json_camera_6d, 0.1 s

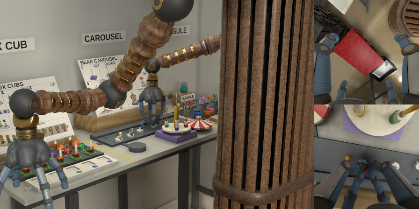R -26 81 2201, -1 97 26, -98 4 -17, 12, tips 0 -16 179, 14 0 179, 1 15 179, -13 0 179. L -374 268 1288, 0 97 25, 76 -16 63, 195, tips 0 110 179, 110 0 179, 0 -110 179, -110 0 179. Base. Camera 1487, 0 -97 -25
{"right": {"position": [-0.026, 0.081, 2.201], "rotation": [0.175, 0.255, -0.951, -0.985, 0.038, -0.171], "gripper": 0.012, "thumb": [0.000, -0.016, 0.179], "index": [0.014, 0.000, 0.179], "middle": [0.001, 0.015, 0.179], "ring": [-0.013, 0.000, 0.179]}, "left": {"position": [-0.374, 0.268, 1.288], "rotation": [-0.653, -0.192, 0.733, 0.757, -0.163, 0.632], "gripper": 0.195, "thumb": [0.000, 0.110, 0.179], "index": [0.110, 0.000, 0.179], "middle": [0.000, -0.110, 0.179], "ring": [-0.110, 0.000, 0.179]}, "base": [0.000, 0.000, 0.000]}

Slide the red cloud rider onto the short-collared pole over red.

{"right": {"position": [-0.025, 0.076, 2.200], "rotation": [0.175, 0.254, -0.951, -0.985, 0.038, -0.171], "gripper": 0.000, "thumb": [0.000, -0.008, 0.175], "index": [0.005, 0.000, 0.173], "middle": [0.000, 0.003, 0.173], "ring": [-0.001, 0.000, 0.172]}, "left": {"position": [-0.374, 0.268, 1.288], "rotation": [-0.653, -0.192, 0.733, 0.757, -0.162, 0.633], "gripper": 0.195, "thumb": [0.000, 0.110, 0.179], "index": [0.110, 0.000, 0.179], "middle": [0.000, -0.110, 0.179], "ring": [-0.110, 0.000, 0.179]}, "base": [0.000, 0.000, 0.000]}
